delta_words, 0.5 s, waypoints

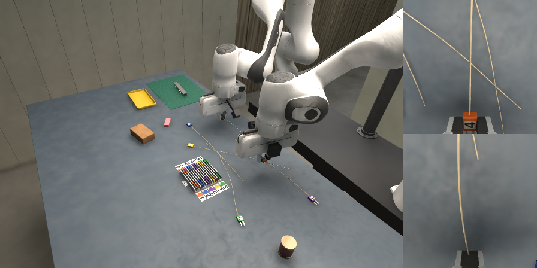R 86 603 913, 0 100 0, -88 0 -48, 0. L 205 583 647, 0 100 0, 94 0 34, 15. Camera 642, 0 60 80, 100 0 0

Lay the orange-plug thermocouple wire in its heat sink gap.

R left 134 up 21 near 129 tipaway 0 open 1 L left 109 up 1 near 124 ccw 8 close 15
